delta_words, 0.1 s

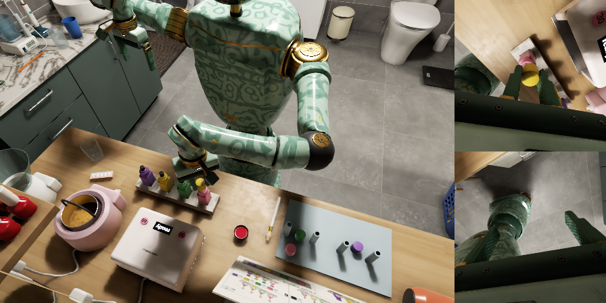R -325 521 809, 0 100 0, -84 0 54, 110. L -102 651 394, 1 100 -1, -93 1 -37, 27. Base. Camera 805, -3 79 61, 100 4 0

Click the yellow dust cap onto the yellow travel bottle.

R right 0 tipaway 0 L left 55 away 30 tipaway 0 close 27 B500500500
